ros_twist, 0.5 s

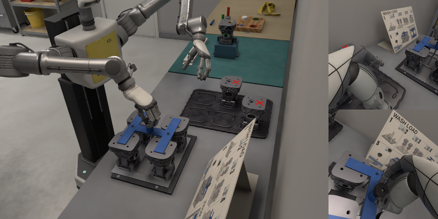R 613 -295 192, -1 0 -100, 100 -2 -1, 29, tips 16 32 134, 25 77 135, 7 77 135, -11 72 131. L 591 80 204, -20 -54 -82, -94 35 0, 104, tips 9 10 133, 24 -110 136, 6 -112 136, -11 -112 132. Base. Camera 1187 -965 885, -48 65 -59, 83 55 -6

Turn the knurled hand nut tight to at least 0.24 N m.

right_twist: {linear: {x: 0.004, y: 0.004, z: 0.001}, angular: {x: 0.00, y: -0.01, z: -2.03}}
right_gripper: {position: 0.013}
right_thumb: {thumb_x: 0.002, thumb_y: 0.014, thumb_z: -0.007}
right_index: {index_x: -0.001, index_y: -0.010, index_z: -0.003}
right_middle: {middle_x: 0.000, middle_y: -0.006, middle_z: -0.002}
right_ring: {ring_x: 0.000, ring_y: -0.002, ring_z: 0.000}
left_twist: {linear: {x: 0.000, y: 0.002, z: 0.000}, angular: {x: 0.00, y: 0.00, z: 0.00}}
left_gripper: {position: 0.104}
left_thumb: {thumb_x: 0.000, thumb_y: 0.000, thumb_z: 0.000}
left_index: {index_x: 0.000, index_y: 0.000, index_z: 0.000}
left_middle: {middle_x: 0.000, middle_y: 0.000, middle_z: 0.000}
left_ring: {ring_x: 0.000, ring_y: 0.000, ring_z: 0.000}
cmd_vel: {linear: {x: 0.000, y: 0.000}, angular: {z: 0.000}}
